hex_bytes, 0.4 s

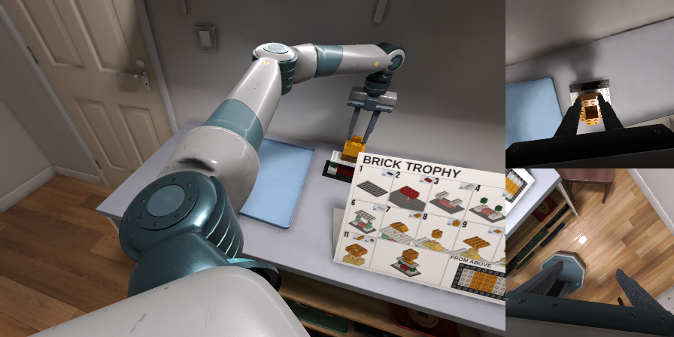R 463 346 -197, 0 100 0, 38 0 -93, 128. L 367 439 666, 0 100 0, 91 0 -41, 40. Base. Head 68 41. Camera 592, 0 66 75, 100 0 0

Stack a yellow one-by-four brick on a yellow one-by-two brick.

8017FF8008008008000007F980277F800800800B13800800800800800
